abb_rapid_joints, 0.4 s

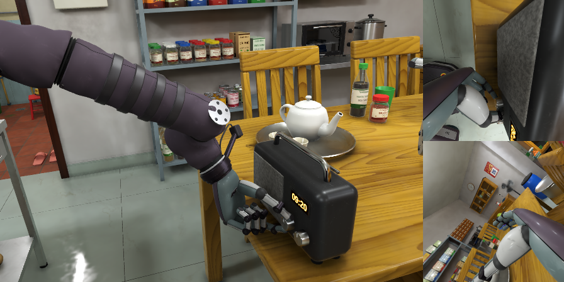R joints 21 -7 15 122 -19 -30 92, 633 -314 350, 77 63 9, 63 -78 0, 114, tips 15 -24 137, 21 109 141, 4 109 141, -13 110 136, -28 111 118. L joints -21 26 4 106 18 38 92, 535 -92 56, -4 -95 -30, -19 -29 94, 10, tips 15 -23 139, 16 -59 140, 7 -35 72, -9 -33 63, -22 -33 56. Torso joints 291. Camera 38 -234 438, 80 47 -38, 48 -87 -5
T_ROB_R: MoveAbsJ [20.8,-7.0,14.7,122.1,-18.8,-30.4,91.7], vmax, fine, tool0;
T_ROB_R: g_MoveTo 114.2;
T_ROB_R: Set_thumb [15.1,-24.4,137.4];
T_ROB_R: Set_index [21.1,109.2,140.6];
T_ROB_R: Set_middle [3.9,109.5,140.5];
T_ROB_R: Set_ring [-12.6,110.0,135.9];
T_ROB_R: Set_little [-28.1,111.1,118.2];
T_ROB_L: MoveAbsJ [-21.3,26.0,4.2,105.8,17.6,38.3,92.3], vmax, fine, tool0;
T_ROB_L: g_MoveTo 9.8;
T_ROB_L: Set_thumb [15.2,-22.6,139.3];
T_ROB_L: Set_index [15.6,-59.5,139.7];
T_ROB_L: Set_middle [6.6,-35.4,71.9];
T_ROB_L: Set_ring [-9.0,-33.5,62.8];
T_ROB_L: Set_little [-22.1,-33.1,56.3];
Set_torso [290.8];

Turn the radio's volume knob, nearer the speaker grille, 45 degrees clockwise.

T_ROB_L: MoveAbsJ [-38.4,23.0,-7.3,112.7,-1.1,29.6,107.2], vmax, fine, tool0;
T_ROB_L: g_MoveTo 0.0;
T_ROB_L: Set_thumb [15.9,-32.6,137.2];
T_ROB_L: Set_index [16.3,-52.2,137.5];
T_ROB_L: Set_middle [6.6,-35.9,67.7];
T_ROB_L: Set_ring [-9.1,-35.1,58.1];
T_ROB_L: Set_little [-22.6,-34.3,53.2];
